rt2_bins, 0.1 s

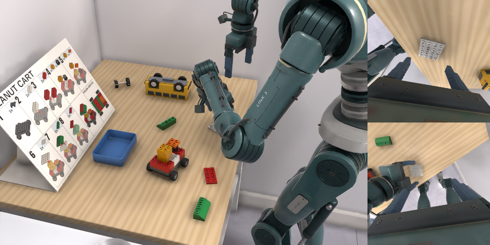R 351 13 213, 0 0 -100, 0 -100 0, 110. L 360 79 63, -6 -41 -91, 99 -14 0, 88. Base. Camera -220 1039 840, 49 -64 -59, -79 -61 1

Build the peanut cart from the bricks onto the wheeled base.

0 128 128 128 128 128 128 0 128 128 123 128 128 128 52 128 128 128
